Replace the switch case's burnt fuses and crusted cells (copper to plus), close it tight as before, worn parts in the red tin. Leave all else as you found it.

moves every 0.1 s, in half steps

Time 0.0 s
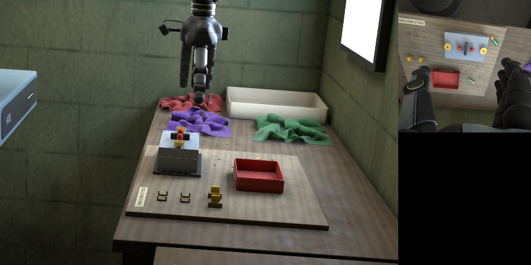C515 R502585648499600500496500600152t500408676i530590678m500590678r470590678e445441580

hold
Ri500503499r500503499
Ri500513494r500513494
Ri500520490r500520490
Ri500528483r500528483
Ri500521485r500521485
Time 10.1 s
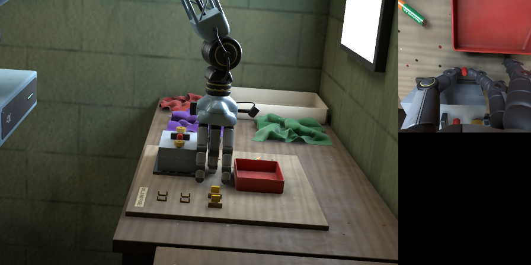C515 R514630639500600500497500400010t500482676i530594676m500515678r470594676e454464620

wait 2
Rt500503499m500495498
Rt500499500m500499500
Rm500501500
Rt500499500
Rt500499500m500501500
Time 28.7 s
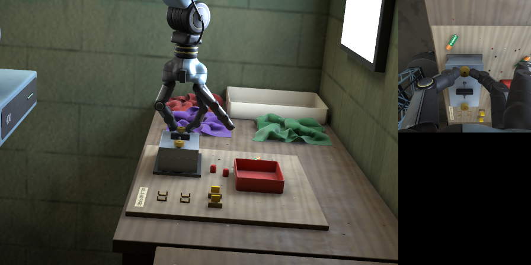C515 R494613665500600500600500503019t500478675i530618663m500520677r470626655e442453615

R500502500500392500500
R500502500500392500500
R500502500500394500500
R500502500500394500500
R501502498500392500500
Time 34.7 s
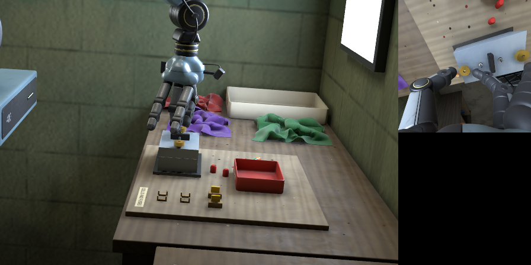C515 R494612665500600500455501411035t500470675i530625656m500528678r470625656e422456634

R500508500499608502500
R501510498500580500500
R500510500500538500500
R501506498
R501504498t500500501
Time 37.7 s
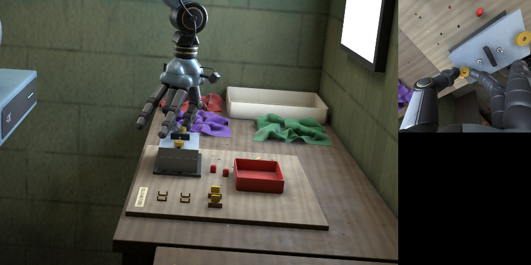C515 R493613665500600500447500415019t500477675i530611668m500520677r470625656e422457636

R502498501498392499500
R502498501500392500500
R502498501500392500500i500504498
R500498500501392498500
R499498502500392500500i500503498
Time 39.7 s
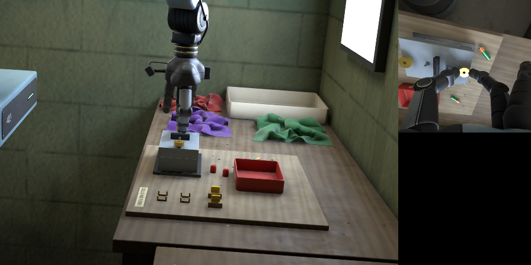C515 R494613665500600500479500598019t500477675i530620661m500519677r470625656e460456597

R500498500498396499500
R500498500500398500500
R500498500500398500500
R501500498500398500500
R500500500500398500500
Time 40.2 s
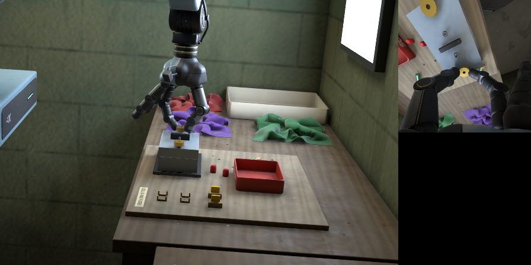C515 R494613665500600500409500541019t500477675i530620661m500519677r470625656e469461587

R500498500500400500500
R500500500500402500500
R500500500500402500500
R500500500500400500500
R500498500498402499500
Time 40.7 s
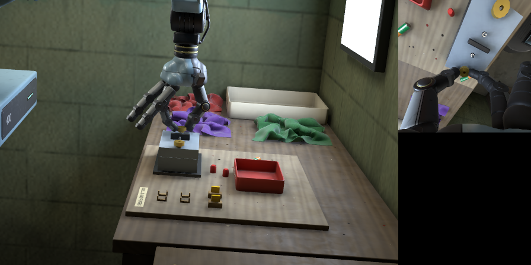C515 R494613665500600500411500453019t500477675i530620661m500519677r470625656e479468578

R502500501500404500500
R502500501500426500500
R500498500500462500500
R499500502
hold
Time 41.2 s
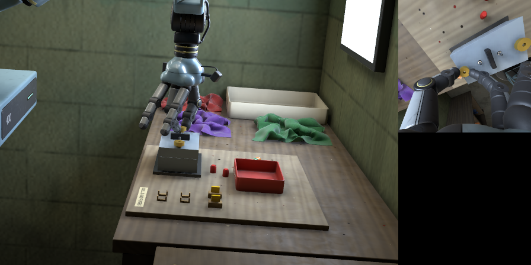C515 R494613665500600500447500415019t500478675i530620661m500519677r470625656e484474573

hold
R500498500t500505498i500502498m500491497
R500496500500508500500t500499500i500499500m500499500
R500494500500540500500i500500501m500501500
R498494499500576500500t500499500e476472519
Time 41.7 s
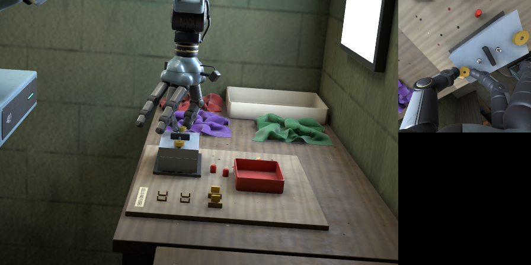C515 R494612665500600500432500427022t500477675i530620661m500522678r470625656e482472574

R498494499500594500500t500499500i500500501m500500499
R498498499500598500500t500498500m500500499
R500500500502600501500t500495500i500501500m500503500
R500500500502600501500t500496500m500504500
R501498498500598500500t500496501i500502498m500505501
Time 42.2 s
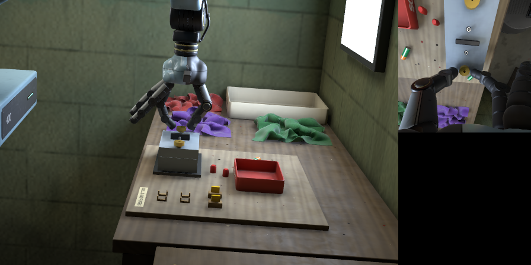C515 R494612665500600501400500507029t500473675i530620661m500524677r470625656e474464582

R500498500499600502500t500497501i500503497r500500501
R499498502499602502500i500505496
R501500498500602500500m500502500
R500500500500602500500i500505496m500501500
R498498499500602500500t500499500i500502498
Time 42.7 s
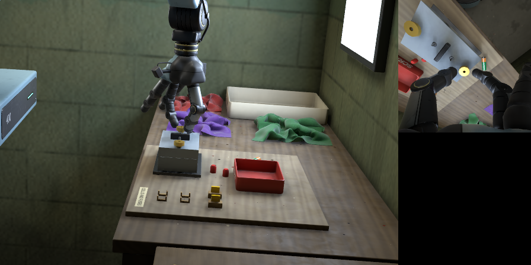C515 R494612665500600500445500584034t500471676i530625657m500528678r470625657e464458592

R500498500500604500500
R499500497500606500500i500501499
R500500500502608501500i500503497
R500500500502608501500
R500498500500606500500
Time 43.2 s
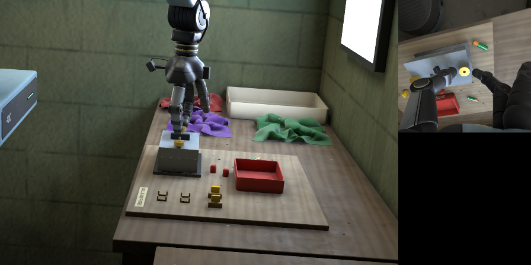C515 R494612665500600501538500593035t500470676i530623659m500528678r470625657e454454601

R498498499500606500500
R500500500500608500500
R501500498500608500500
R500500500500606500500
R498500499502606501500
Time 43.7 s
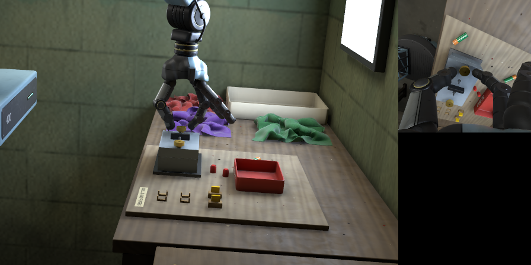C515 R494612665500600500598500521035t500470676i530623659m500528678r470625657e445452611

R500498500502608501500
R500498500500608500500
R499500502499606502500
R500502500500606500500
R501500498500608500500
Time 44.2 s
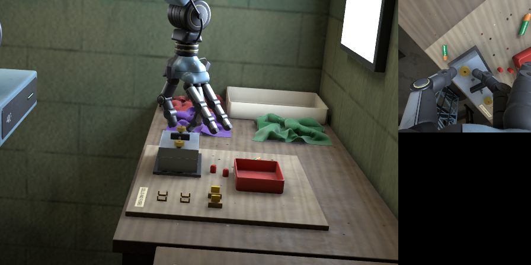C515 R494612665500600500572500431035t500470676i530623659m500528678r470625657e436452620

R498498499500608500500
R498500499500608500500
R500502500500606500500
R500500500500606500500
R500500500500608500500
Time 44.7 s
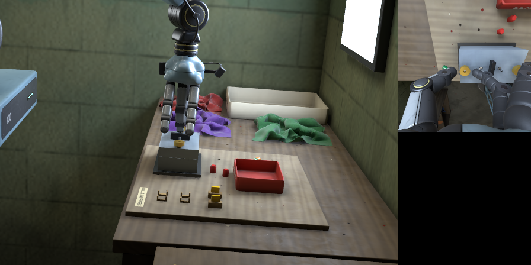C515 R494612665500600500493500400035t500470676i530623659m500528678r470625657e426454630

R500500500500608500500
R500504500499606502500
R500508500499606502500
R501510498500580500500
R501510498501538498500
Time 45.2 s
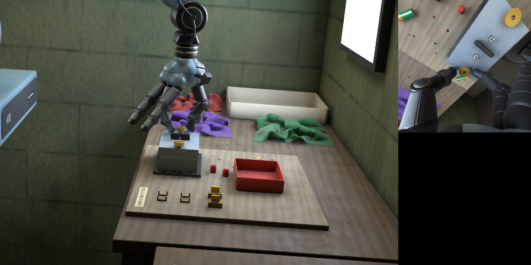C515 R494613665500600500417500445035t500470676i530623659m500528678r470625657e418459640

R501506498
R500504500500500500500
hold
Rm500501501
Ri500502498
R498500499t500503501m500498501
R498496499t500507500m500494500
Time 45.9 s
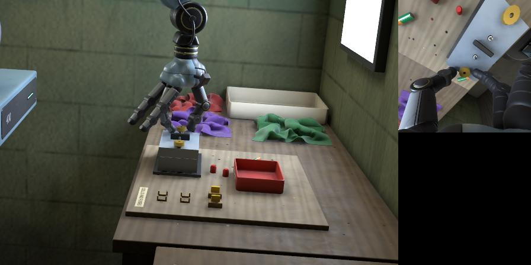C515 R494613665500600500414500449034t500470676i530622660m500527678r470625657e418459641

Rt500510500m500491500
Rt500503499m500495499r500499501
R500500500t500507497i500499500m500489496r500495504
Rt500512495i500496503m500482492r500493506
Rt500513495i500493505m500481492r500493506
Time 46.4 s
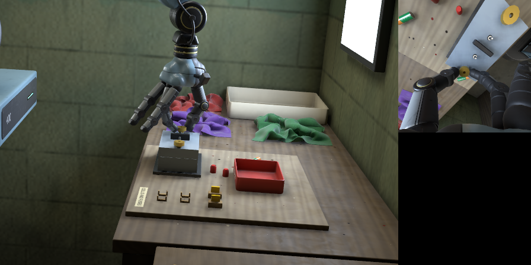C515 R494613665500600500414500448021t500476675i530617664m500520677r470621660e417459641

Rt500512496i500494504m500484494r500492506
Rt500507498i500496503m500491497r500492506
Rt500505499m500493499r500492506
Ri500501499m500493498r500492505
Rr500492505
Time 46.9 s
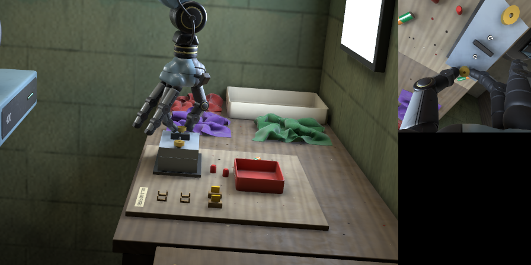C515 R494613665500600500414500448021t500476675i530608670m500520677r470609669e417459640

Rr500494504
Rr500493504
hold
Rr500498501
Ri500504498r500506496
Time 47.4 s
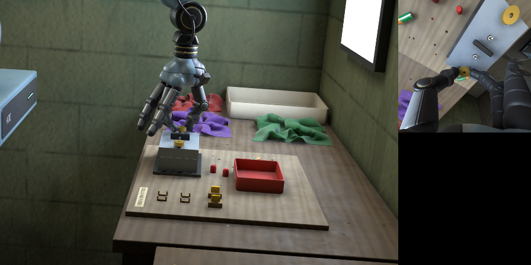C515 R494613665500600500414500448021t500476676i530603673m500520677r470601674e417459640

Rr500509495
Rr500509495
Ri500503498r500509494
Ri500504497r500506495
Ri500504497
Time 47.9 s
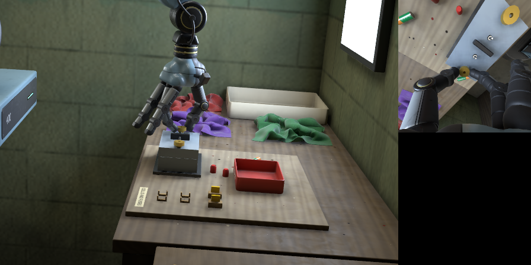C515 R494613665500600500414500448021t500476676i530608670m500520677r470611668e417459640

Ri500505496r500504497
Ri500507495r500504498
hold
hold
R501498498500458500500
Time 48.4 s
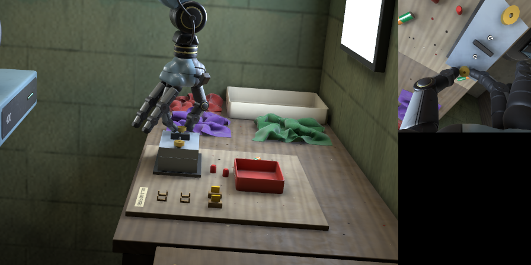C515 R494613665500600500416500446021t500476676i530616665m500520677r470613666e417459640

R501498498500416500500
R501498498500396500500
R500498500500394500500
R500498500501392498500
R500498500501392498500
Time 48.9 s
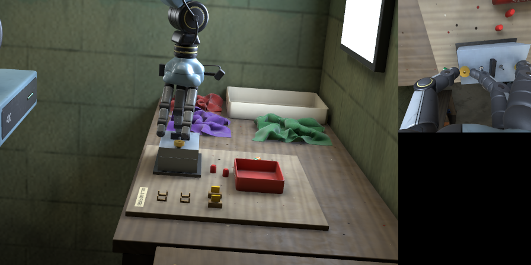C515 R493613665500600500494500400021t500477676i530616665m500521677r470614666e426455631

R500498500500392500500
R500498500500392500500
R500498500500392500500
R500498500500394500500
R500498500500394500500
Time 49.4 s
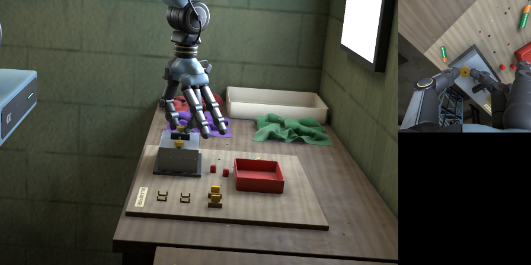C515 R493613665500600500579500439021t500477675i530616665m500522678r470614666e435453622

R500498500500392500500i500505496r500508494
R499498502500392500500
R499498502500392500500i500505496
R500498500500392500500i500504497r500503497
R500498500500392500500i500503497r500503497
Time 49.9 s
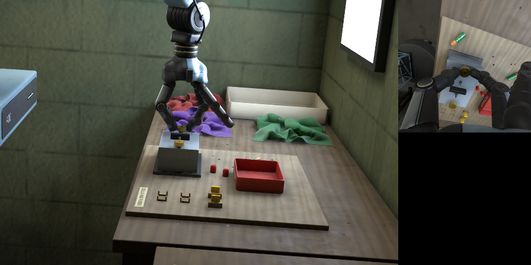C515 R494613665500600500595500532021t500477675i530622660m500521678r470621661e444452613

R500498500500394500500i500503497r500503497
R500498500500394500500
R498498499500392500500
R498500499500392500500
R500500500500392500500
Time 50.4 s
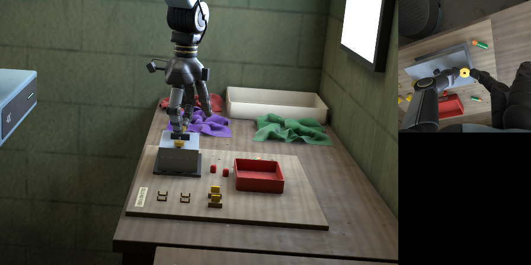C515 R494613665500600500527500596021t500477675i530621660m500521677r470620661e453454603

R500498500500392500500
R500498500500394500500
R498500499500394500500
R500500500500396500500
R500500500500396500500
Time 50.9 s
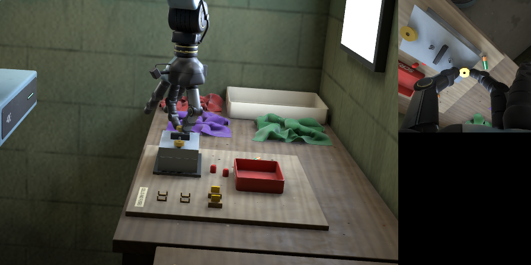C515 R494613665500600500437500577021t500477676i530621660m500520677r470620661e463457593

R500500500500398500500i500503497r500503497
R500500500500398500500
R500498500500398500500
R500500500500400500500i500503497r500503497
R498500499500402500500r500503497
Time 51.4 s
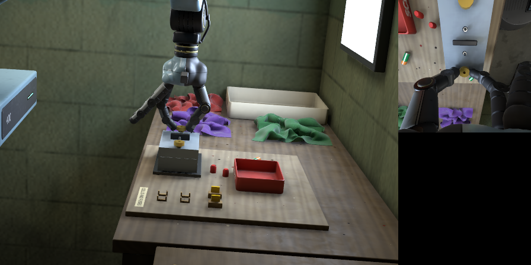C515 R494613665500600500400500497021t500477676i530620661m500520677r470618663e473463584

R500500500500402500500i500503497
R500500500500400500500
R500500500501402498500
R498500499501404498500
R497500501500426500500
